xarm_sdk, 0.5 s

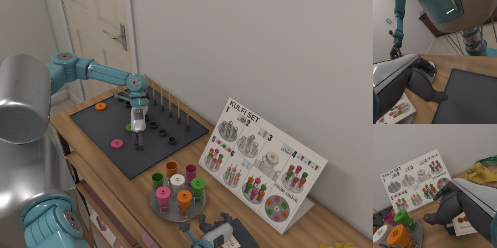R 479 -249 145, 31 84 -44, 94 -35 0, 29, tips 15 16 124, 15 77 125, 6 44 74. L 419 180 127, 0 0 -100, 37 93 0, 60, tips 15 -9 125, 21 -84 126, 4 -84 125. Base. Camera 99 -749 1083, 37 65 -67, 87 -49 1
right.set_servo_cartesian([479.3, -249.3, 145.0, -179.5, -64.1, 69.3])
right.set_gripper_position(257)
right.move_thumb(15.1, 16.3, 124.3)
right.move_index(14.7, 77.2, 125.0)
right.move_middle(6.2, 43.6, 74.0)
left.set_servo_cartesian([419.1, 180.0, 126.6, -179.9, 0.2, 158.1])
left.set_gripper_position(533)
left.move_thumb(15.4, -9.2, 124.7)
left.move_index(20.8, -84.5, 125.5)
left.move_middle(4.4, -84.4, 125.2)
base.move(0.0, 0.0, 0.0)

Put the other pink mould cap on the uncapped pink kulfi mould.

right.set_servo_cartesian([479.3, -249.4, 145.0, -179.5, -64.0, 69.3])
right.move_thumb(14.9, 16.4, 124.3)
right.move_index(14.6, 77.8, 125.0)
right.move_middle(6.3, 43.6, 74.2)
left.set_servo_cartesian([380.8, 281.4, 72.1, -180.0, 0.0, 176.2])
left.set_gripper_position(538)
left.move_thumb(15.5, -8.8, 124.7)
left.move_index(20.8, -84.7, 125.5)
left.move_middle(4.6, -84.6, 125.2)
base.move(-0.2, 0.1, 0.0)
